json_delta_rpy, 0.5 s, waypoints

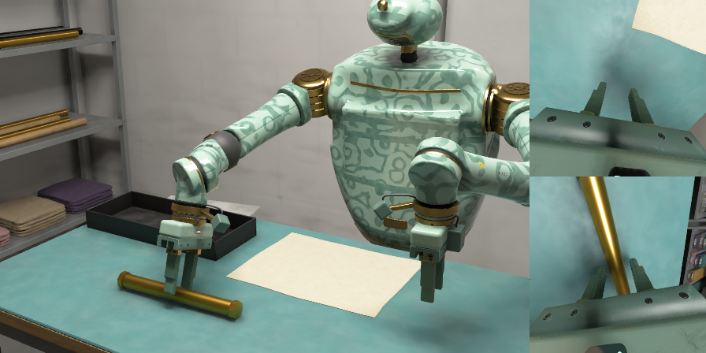R 720 -231 30, 35 0 -94, 94 -1 35, 42. L 619 210 85, -1 2 -100, -100 0 1, 40. Camera 1614 452 604, -83 -46 -31, -48 88 -2

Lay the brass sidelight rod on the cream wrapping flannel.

{"right": {"position": {"x": 3.2, "y": 0.1, "z": -7.1}, "rotation": {"roll": -0.2, "pitch": -0.3, "yaw": 0.0}, "grip": 0.02}, "left": {"position": {"x": 0.1, "y": -0.1, "z": -0.5}}}
